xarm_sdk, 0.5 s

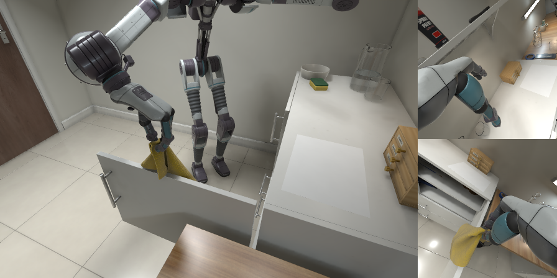R 800 -458 978, 1 1 -100, 71 70 1, 0, tips 22 44 154, 31 63 155, 7 61 154. L 668 263 1326, 17 2 -99, -98 -14 -17, 119, tips 22 14 152, 30 -130 154, 6 -130 154. Camera 1300 -513 1333, -76 30 -58, 38 93 -2
right.set_servo_cartesian([800.2, -458.3, 977.9, 179.5, 0.1, 134.7])
right.set_gripper_position(0)
right.move_thumb(21.7, 44.2, 153.7)
right.move_index(30.8, 63.2, 155.1)
right.move_middle(6.8, 61.4, 153.6)
left.set_servo_cartesian([667.8, 263.0, 1326.0, -170.1, 0.0, -81.9])
left.set_gripper_position(850)
left.move_thumb(21.5, 13.6, 151.9)
left.move_index(29.9, -129.6, 153.6)
left.move_middle(5.8, -130.1, 154.5)

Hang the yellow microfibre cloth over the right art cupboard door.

right.set_servo_cartesian([847.6, -504.8, 938.0, 179.6, 0.6, 134.6])
right.move_thumb(25.4, 81.6, 137.1)
right.move_index(27.9, 37.8, 143.3)
right.move_middle(7.0, 51.6, 148.4)
left.set_servo_cartesian([667.7, 262.8, 1325.9, -170.2, 0.0, -82.0])
